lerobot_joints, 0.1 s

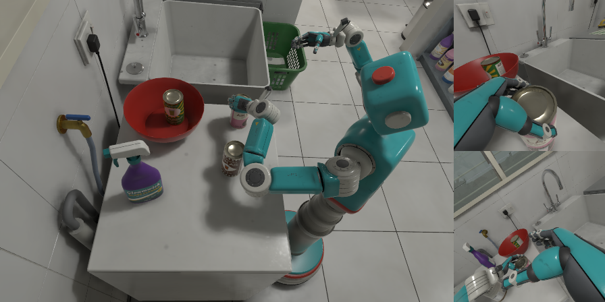R joints 70 50 -23 109 -83 59 -96, 376 -86 1134, -6 99 -13, 99 4 -12, 63, tips 10 -8 81, 14 69 82, 3 70 83, -8 70 80, -19 69 68. L joints 73 47 -60 116 36 -71 107, 443 89 959, 39 -57 -73, -86 -50 -6, 60, tips 11 7 81, 14 -63 83, 3 -63 83, -9 -63 81, -18 -61 71. Torso joints 296. Camera 68 644 1676, 32 -44 -84, -71 -69 10
{"right_j1.pos": 70.1, "right_j2.pos": 50.3, "right_j3.pos": -23.1, "right_j4.pos": 108.8, "right_j5.pos": -83.1, "right_j6.pos": 58.8, "right_j7.pos": -96.3, "right_grip.pos": 100, "right_thumb_x.pos": 9.8, "right_thumb_y.pos": -7.6, "right_thumb_z.pos": 81.3, "right_index_x.pos": 13.9, "right_index_y.pos": 69.4, "right_index_z.pos": 82.1, "right_middle_x.pos": 2.6, "right_middle_y.pos": 69.8, "right_middle_z.pos": 82.7, "right_ring_x.pos": -8.3, "right_ring_y.pos": 70.1, "right_ring_z.pos": 80.3, "right_little_x.pos": -18.6, "right_little_y.pos": 68.6, "right_little_z.pos": 67.6, "left_j1.pos": 72.8, "left_j2.pos": 47.4, "left_j3.pos": -59.8, "left_j4.pos": 115.7, "left_j5.pos": 35.6, "left_j6.pos": -70.8, "left_j7.pos": 107.4, "left_grip.pos": 94, "left_thumb_x.pos": 10.6, "left_thumb_y.pos": 6.7, "left_thumb_z.pos": 80.7, "left_index_x.pos": 14.1, "left_index_y.pos": -63.0, "left_index_z.pos": 83.3, "left_middle_x.pos": 2.8, "left_middle_y.pos": -63.3, "left_middle_z.pos": 82.9, "left_ring_x.pos": -8.8, "left_ring_y.pos": -62.6, "left_ring_z.pos": 80.5, "left_little_x.pos": -18.5, "left_little_y.pos": -60.7, "left_little_z.pos": 71.4, "t1.pos": 295.7}

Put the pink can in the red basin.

{"right_j1.pos": 70.1, "right_j2.pos": 50.3, "right_j3.pos": -23.1, "right_j4.pos": 108.8, "right_j5.pos": -83.1, "right_j6.pos": 58.8, "right_j7.pos": -96.3, "right_grip.pos": 100, "right_thumb_x.pos": 9.8, "right_thumb_y.pos": -7.6, "right_thumb_z.pos": 81.3, "right_index_x.pos": 13.9, "right_index_y.pos": 69.4, "right_index_z.pos": 82.1, "right_middle_x.pos": 2.6, "right_middle_y.pos": 69.8, "right_middle_z.pos": 82.7, "right_ring_x.pos": -8.3, "right_ring_y.pos": 70.0, "right_ring_z.pos": 80.3, "right_little_x.pos": -18.6, "right_little_y.pos": 68.6, "right_little_z.pos": 67.6, "left_j1.pos": 76.3, "left_j2.pos": 46.9, "left_j3.pos": -57.8, "left_j4.pos": 115.0, "left_j5.pos": 39.6, "left_j6.pos": -73.6, "left_j7.pos": 105.8, "left_grip.pos": 70, "left_thumb_x.pos": 10.1, "left_thumb_y.pos": -8.7, "left_thumb_z.pos": 82.4, "left_index_x.pos": 13.8, "left_index_y.pos": -52.5, "left_index_z.pos": 84.3, "left_middle_x.pos": 2.9, "left_middle_y.pos": -54.8, "left_middle_z.pos": 82.8, "left_ring_x.pos": -7.7, "left_ring_y.pos": -58.5, "left_ring_z.pos": 80.5, "left_little_x.pos": -18.4, "left_little_y.pos": -59.4, "left_little_z.pos": 71.9, "t1.pos": 295.7}
